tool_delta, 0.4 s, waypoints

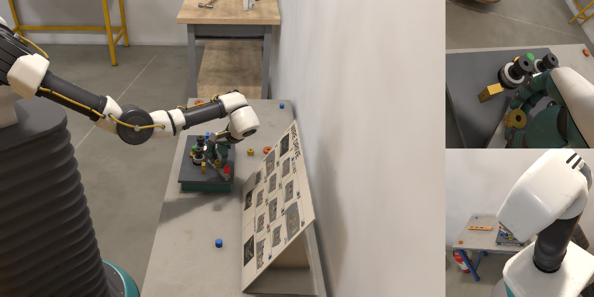R -16 807 1092, -1 100 0, -61 -1 79, 22, tips 15 29 125, 24 66 125, 6 65 126, -10 41 66, -22 39 59. Base. Camera 1696, 0 57 82, 100 0 0

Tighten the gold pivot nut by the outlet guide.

R501500501500500570481t502519494i499492498m499491496r500500496l501501496 B500500500
